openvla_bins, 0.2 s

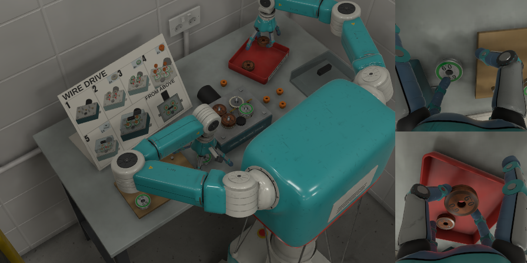R 260 -360 1998, 1 60 80, 54 68 -51, 43, tips 0 -27 122, 76 0 122, 0 29 122, -76 0 122. L 16 95 1690, -5 63 77, -23 75 -62, 57, tips 0 36 123, 96 0 108, 0 -35 123, -96 0 108. Base. Camera 1453, -1 -60 -80

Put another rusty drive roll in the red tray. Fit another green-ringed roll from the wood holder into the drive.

128 128 128 128 128 128 56 128 128 128 128 128 128 128 128 128 128 128 128 131 119 134 133 133 124 117 128 128 128 128 128 128 128 128 128 128 128 128 128 128 128
